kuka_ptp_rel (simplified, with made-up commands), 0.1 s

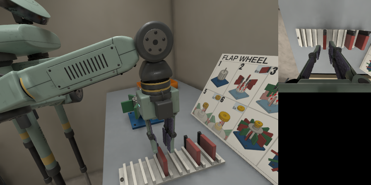R joints 100 104 -79 90 -75 101 -98, 547 -423 104, 0 0 -100, 100 1 0, 25. Torso joints 618. Base. Camera 465 -685 349, 16 93 -34, 97 -22 -14

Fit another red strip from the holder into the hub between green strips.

PTP_REL {A1 0.04, A2 -0.10, A3 -0.09, A4 0.06, A5 -0.09, A6 -0.10, A7 -0.01}
